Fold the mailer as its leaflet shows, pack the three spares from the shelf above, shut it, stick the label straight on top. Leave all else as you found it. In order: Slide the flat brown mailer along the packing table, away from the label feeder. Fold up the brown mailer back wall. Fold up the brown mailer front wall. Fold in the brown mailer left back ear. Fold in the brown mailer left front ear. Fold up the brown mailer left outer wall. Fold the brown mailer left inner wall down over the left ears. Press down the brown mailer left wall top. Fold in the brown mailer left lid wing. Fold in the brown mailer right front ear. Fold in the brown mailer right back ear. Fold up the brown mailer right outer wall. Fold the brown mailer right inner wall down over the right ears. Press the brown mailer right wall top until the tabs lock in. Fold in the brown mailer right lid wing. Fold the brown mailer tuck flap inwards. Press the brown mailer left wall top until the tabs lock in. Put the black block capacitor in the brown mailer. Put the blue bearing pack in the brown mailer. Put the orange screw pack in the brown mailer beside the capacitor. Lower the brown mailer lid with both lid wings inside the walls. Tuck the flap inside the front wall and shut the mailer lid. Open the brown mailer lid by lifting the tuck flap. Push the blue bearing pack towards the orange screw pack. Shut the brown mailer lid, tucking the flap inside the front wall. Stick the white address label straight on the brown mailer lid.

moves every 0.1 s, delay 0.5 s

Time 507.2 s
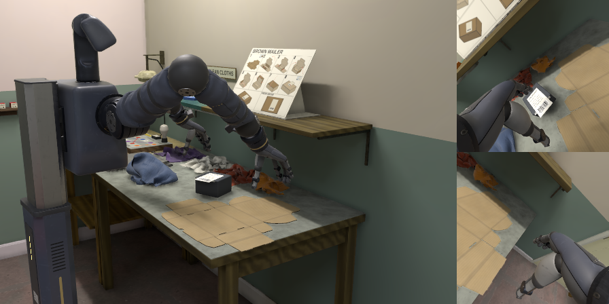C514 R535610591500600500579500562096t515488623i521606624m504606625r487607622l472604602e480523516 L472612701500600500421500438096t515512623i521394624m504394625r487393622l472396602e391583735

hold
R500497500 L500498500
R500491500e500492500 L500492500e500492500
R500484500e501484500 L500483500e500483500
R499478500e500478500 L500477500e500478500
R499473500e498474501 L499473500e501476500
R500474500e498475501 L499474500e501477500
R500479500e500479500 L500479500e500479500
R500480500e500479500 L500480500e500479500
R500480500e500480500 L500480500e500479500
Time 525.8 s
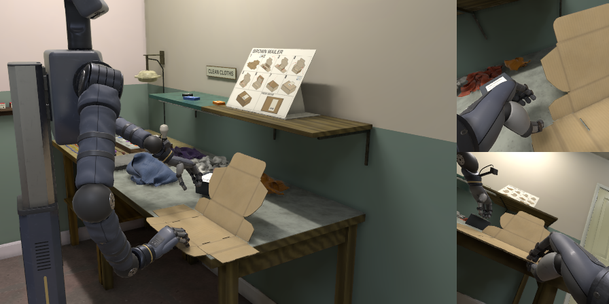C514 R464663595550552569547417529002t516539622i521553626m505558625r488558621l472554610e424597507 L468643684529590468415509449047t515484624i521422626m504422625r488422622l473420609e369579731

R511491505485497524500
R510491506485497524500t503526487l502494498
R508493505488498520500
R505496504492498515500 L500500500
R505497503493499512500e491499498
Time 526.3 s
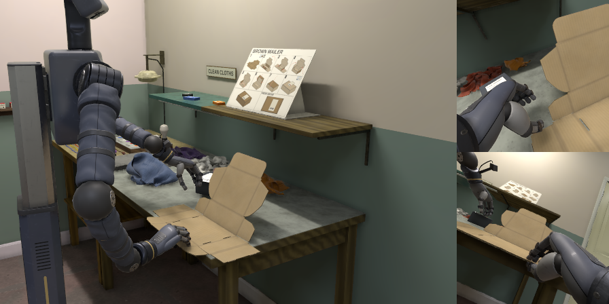C514 R466661596541564565557426537002t516539622i521553626m505557625r488558621l472554610e426592502 L468643684529590468415509449047t515484624i521422626m504422625r488422622l473420609e369579731

R506498503494499511500e492501500
R506496505495499511500e507498500
R508495507493499512500t502526488i498477488m500492496l502497499e538490499
R510496507491498514500
R511498504490499515500
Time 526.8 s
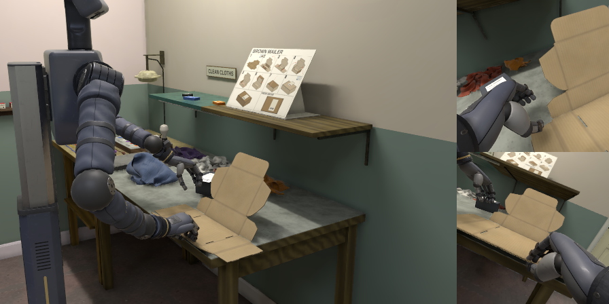C514 R469658598517584552573454550001t516538622i521552625m505556624r488556620l472552609e426585496 L468643684529590468415509449047t515484624i521422626m504422625r488422622l473420609e369579731

R511497505489499516500
R512497507488499518500
R514497508487499519500
R516498509486498519500
R515499509487498518500
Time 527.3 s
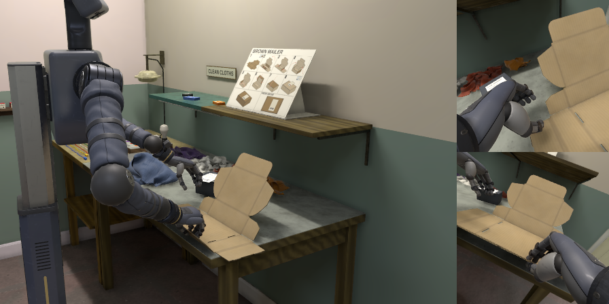C514 R473655601498592540579477557000t516538622i522552625m504555624r488555620l473551609e444580497 L469643684528590468415509449047t515484624i521422626m504422625r488422622l473420609e369579731

R509502506492499512500
R502505502
R498508500499500502500t501527488m500495498
R498510500
hold
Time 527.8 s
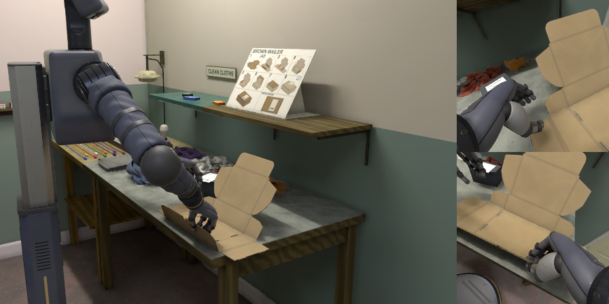C514 R480654604468593518579515560000t516538622i522552625m504555624r488555620l473551609e468572507 L468643684529590468415509449047t515484624i521422626m504422625r488422622l473420609e369579731

Ri497480490m500496499
Rt504531484i498482491m500496498l499501500
hold
L503502500
L513510500499497502500
